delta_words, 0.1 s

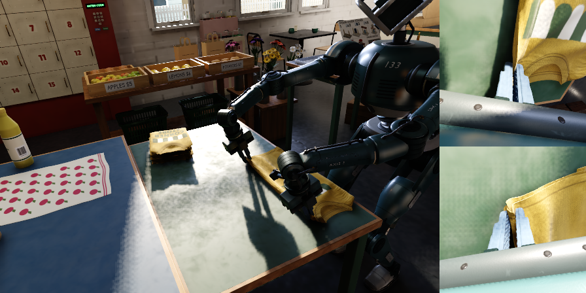R 68 596 1000, 33 93 15, 84 -37 40, 11. L 224 600 662, 33 93 15, 84 -36 40, 4. Base. Camera 618, -3 47 88, 100 7 0

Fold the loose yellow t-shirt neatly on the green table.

R left 1 tipaway 0 open 3 L left 1 near 1 tipaway 0 open 10
